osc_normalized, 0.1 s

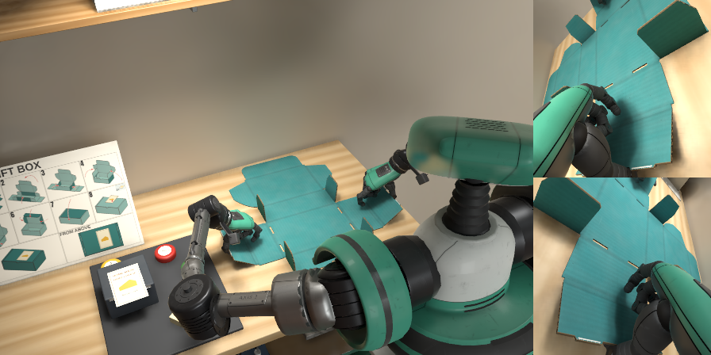R 525 -190 880, 10 -5 -99, 29 96 -2, 41, tips 15 9 117, 15 86 118, 6 44 75, -10 40 67, -21 39 60. L 537 235 878, 11 5 -99, -23 97 2, 41, tips 14 -9 117, 15 -86 119, 6 -44 74, -10 -40 66, -21 -39 59. Base. Camera -448 554 1912, 73 -30 -61, -41 -91 -4

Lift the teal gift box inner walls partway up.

[-0.009, -0.006, -0.002, 0.001, 0.005, 0.015, 0.19, 0.000, 0.000, 0.000, 0.000, 0.000, 0.000, 0.000, 0.000, 0.000, 0.000, 0.000, 0.000, 0.000, 0.000, 0.000, -0.031, -0.007, -0.001, -0.003, 0.000, 0.019, 0.17, 0.000, 0.000, 0.000, 0.000, 0.000, 0.000, 0.000, 0.000, 0.000, 0.000, 0.000, 0.000, 0.000, 0.000, 0.000, 0.000, 0.000, 0.000]
